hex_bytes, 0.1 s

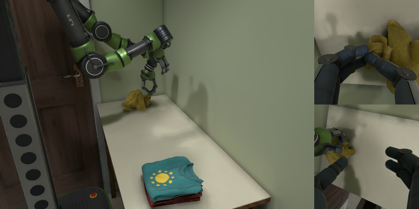R 6 337 1267, 12 91 40, 61 25 -75, 59, tips 0 -39 145, 12 38 146, -12 38 146. L -53 537 1441, 10 99 4, -98 10 -18, 0, tips 0 4 142, 12 -5 145, -12 -6 145. Base. Camera 649, -1 40 92, 100 2 0

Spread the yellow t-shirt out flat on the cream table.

800800800800800800861800800800800800800800800800800800800800800800FFF800800800800800800800800800800800800
